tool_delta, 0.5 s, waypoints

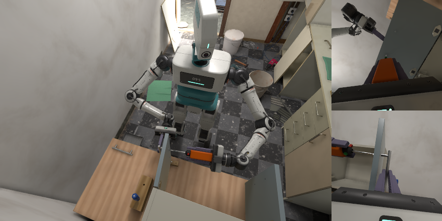R -82 928 355, -17 -27 -95, -98 0 18, 11. L 68 862 311, -98 1 20, -17 50 -85, 42. Base. Camera 1187, -5 83 56, 100 6 0

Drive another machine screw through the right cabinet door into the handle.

R499476495508498502489 L503489521504501500490 B500500500
